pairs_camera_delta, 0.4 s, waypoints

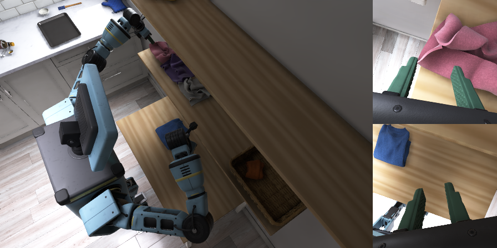R -1 100 1082, 16 21 97, 89 39 -23, 30. L -222 -514 1461, 32 25 91, 61 68 -40, 50. Base. Camera 2236, -1 -50 -87

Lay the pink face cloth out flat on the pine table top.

R: position x=+0 y=+0 z=+0 | L: position x=+14 y=+5 z=+51 rotation rx=+0.1 ry=-0.1 rz=-0.1 grip=-6 | base forward=+0 left=+0 turn_left=+0.0
